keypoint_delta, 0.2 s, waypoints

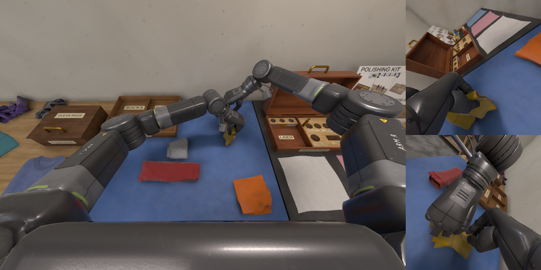R 133 479 466, 0 100 0, -99 0 -10, 0, tips 14 35 124, 24 47 125, 4 49 126, -13 47 122, -28 49 109. L 142 522 379, 0 100 4, -99 0 -12, 1, tips 14 -36 126, 19 -52 126, 4 -52 126, -13 -49 122, -28 -50 109. Base. Head 0 54. Camera 623, 0 82 57, 100 0 0

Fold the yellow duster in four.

R497500500503500500503500500t503521492i496489495m500494496r500500500l500501500 L497501500508500501499499500t503473490i500515494m500506497r500502499l500500500 B500500500
